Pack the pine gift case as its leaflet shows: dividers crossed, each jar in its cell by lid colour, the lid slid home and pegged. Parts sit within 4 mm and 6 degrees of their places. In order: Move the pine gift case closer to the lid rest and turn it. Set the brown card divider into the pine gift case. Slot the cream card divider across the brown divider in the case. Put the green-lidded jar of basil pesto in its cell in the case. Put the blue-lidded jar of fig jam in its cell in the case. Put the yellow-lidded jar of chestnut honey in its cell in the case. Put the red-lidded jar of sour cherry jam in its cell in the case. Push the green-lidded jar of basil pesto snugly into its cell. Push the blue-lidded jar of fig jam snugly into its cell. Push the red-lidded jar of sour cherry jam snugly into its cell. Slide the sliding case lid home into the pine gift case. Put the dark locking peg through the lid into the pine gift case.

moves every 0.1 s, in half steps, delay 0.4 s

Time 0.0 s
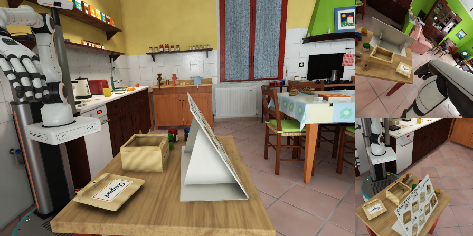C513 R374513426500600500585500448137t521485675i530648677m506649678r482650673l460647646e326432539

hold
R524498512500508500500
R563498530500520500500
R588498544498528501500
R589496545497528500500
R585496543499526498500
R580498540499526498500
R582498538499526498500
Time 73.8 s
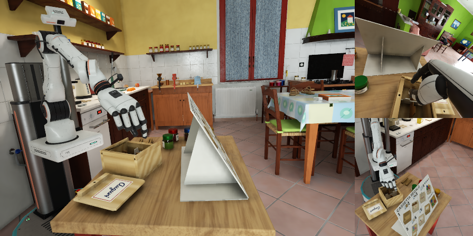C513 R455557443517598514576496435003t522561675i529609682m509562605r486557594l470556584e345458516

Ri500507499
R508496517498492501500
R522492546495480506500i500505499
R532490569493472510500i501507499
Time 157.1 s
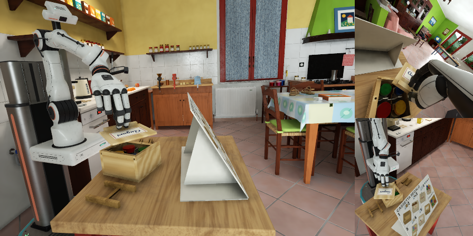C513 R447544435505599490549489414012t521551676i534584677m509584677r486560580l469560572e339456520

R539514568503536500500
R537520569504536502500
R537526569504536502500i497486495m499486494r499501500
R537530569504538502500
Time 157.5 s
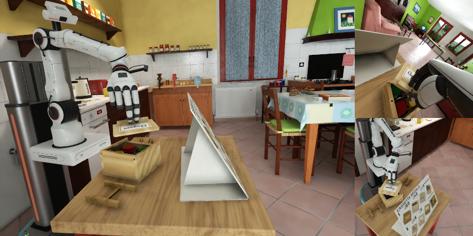C513 R455543449502599488523487403012t521551676i534584677m509584677r486560580l469560572e347455516

R535532569504538502500
R536532571504536502500
R535532566503536500500
R533532560503536500500
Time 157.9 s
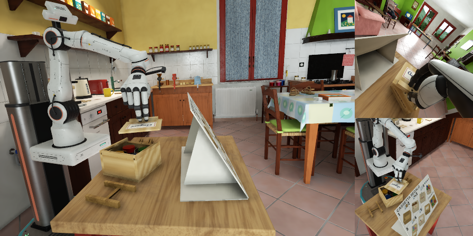C513 R463547464499599488495488401012t521551676i534584678m508584677r486560580l469560572e364457515

R525542549504530502500
R518550537504518502500
R507538520504508502500
R500514507
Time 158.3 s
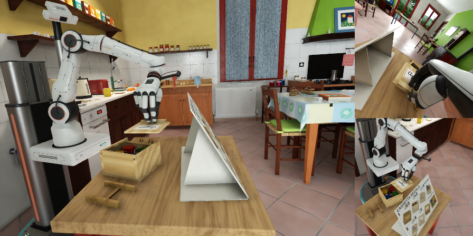C513 R471553479497599488468488406012t521551676i533584678m508584677r485561580l469560572e382463517

hold
hold
hold
hold
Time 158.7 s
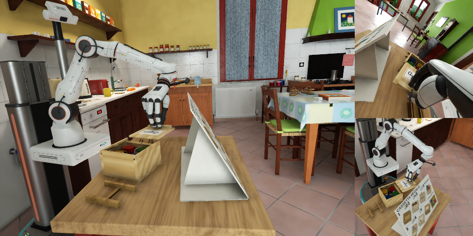C513 R474562486494599489457488411012t521551676i533584678m508584677r485561580l469560572e390467519

hold
R496498498
hold
R496498498
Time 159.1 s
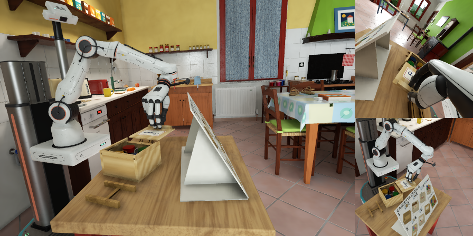C513 R474562486494599490457489410012t521551676i533584678m508584677r485561580l469560572e390467518

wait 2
R496506491
R495512484501498502500
R495514484
R495508486501500502500
R493504488
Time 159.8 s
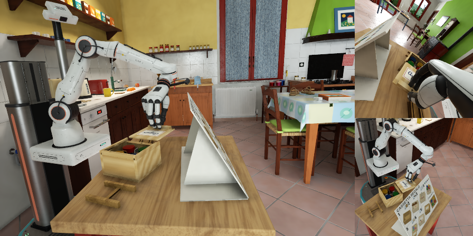C513 R474562485494599490457489410012t521551676i533584678m508584677r485561580l469560572e390467518

R493502488
R490500487
R488498484
R486498478498500501500
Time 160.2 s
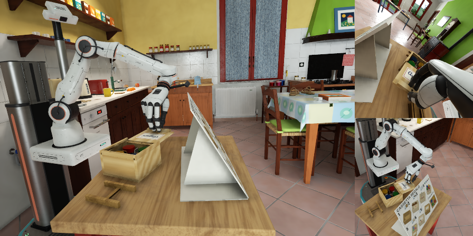C513 R473565482493599492458489410012t521551676i533584678m508584677r485561580l469560572e391467517

R487500472
R483500468497500500500t503527490m500486493
R479500463
R475498454498500501500
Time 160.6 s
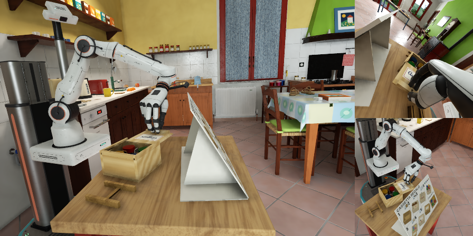C513 R471565479493599491458489410012t521551676i533584678m508584677r485561580l469560572e389466516

R473496448
R469498443
R469498443
R473498448
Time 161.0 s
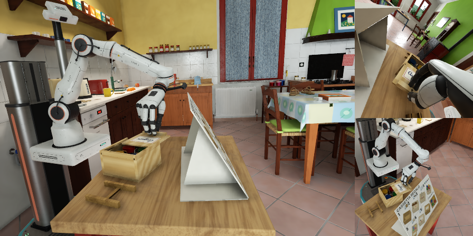C513 R468566472493599490458488410012t522550676i533584677m509584677r485561580l469560572e387465514

R475498454
R479498463
R485500474
R488500481
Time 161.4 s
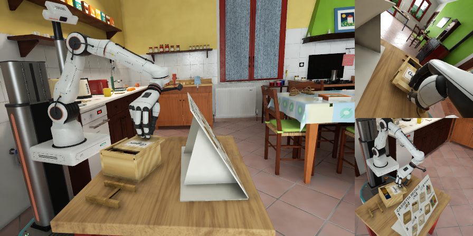C513 R462565459492599490458488410012t522550676i533584677m509584677r485561580l469560572e383463511

R493500488
R494500492
hold
hold
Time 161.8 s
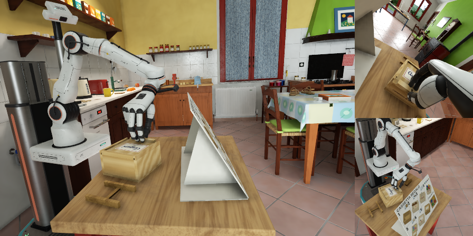C513 R459565452492599490458488410012t522550676i533584677m509584677r485561580l469560572e381462509

Rt502521493i498490497m499490496
Rt500507498i499496499m500496499
Rt500499500i500501500m500501500
Rt500499500i500501500
Rt500499500i500502500m500502500
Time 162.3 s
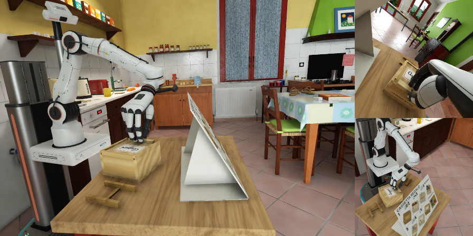C513 R458565451492599489458487410016t522548676i533585678m509585677r485561580l469560572e381462509

Rt500499500i500503500m500502500
Rt500494500i500506500m500506500r500499502l500499502
Rt500493500i500508500m500505500r500498506l500500504
Rt500495500i501507501r500498505l500498505
Rr500498509l501497508
Ri500499500
Ri500498500r500499506l502498504
Ri500497500r500500503l501500502
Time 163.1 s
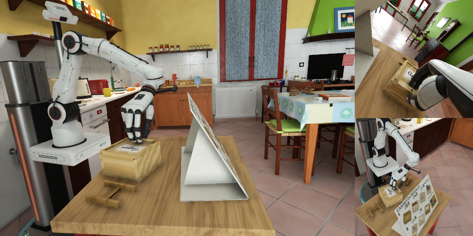C513 R458566451492599489458487410029t521542677i533592678m509591677r486559584l468559575e381462509

Rr500500503l501500502
hold
R500498500r500500501
R500490500
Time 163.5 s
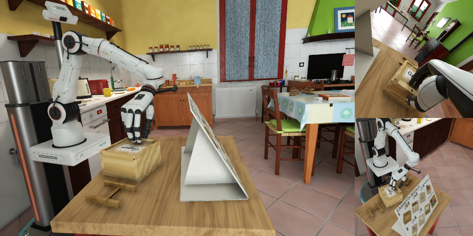C513 R458566451492599489458487410030t521541677i534592678m509591677r486557592l470556583e381462509

R497478502
R490458507
R482446513502504499500
R466460528505514496500
R453486543506524495500
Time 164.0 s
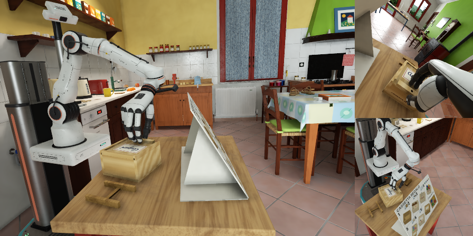C513 R458564451492599489458487410029t521541677i534591678m509591677r486557594l470556584e380462509

R441504555508530494500
R436510558510532493500
R433516558510532493500
R438522554508528494500
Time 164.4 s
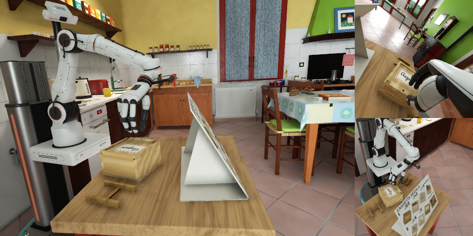C513 R452556457494600493449491414029t521541677i534591678m509591677r486557594l470556584e373459511

R456532541506520495500
R472540526506512498500
R484530512
hold
